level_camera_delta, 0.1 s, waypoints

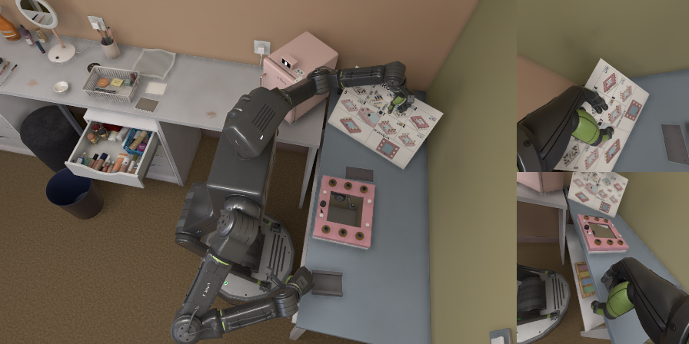R 128 1322 315, -14 96 23, 78 -3 62, 26, tips 15 18 124, 15 75 126, 6 43 74, -10 40 66, -21 39 59. L 545 1138 925, -14 99 -5, -93 -15 -34, 35, tips 15 -22 124, 23 -71 126, 6 -72 125, -9 -40 66, -21 -39 60. Base. Camera 1441, 0 87 49, 100 0 0

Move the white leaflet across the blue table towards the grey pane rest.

R500500499500500500501t500500500i500500500m500500500r500500500l499500500 L521497552500481501501t500500500i500500500m500499500r500500500l500501500 B500500501
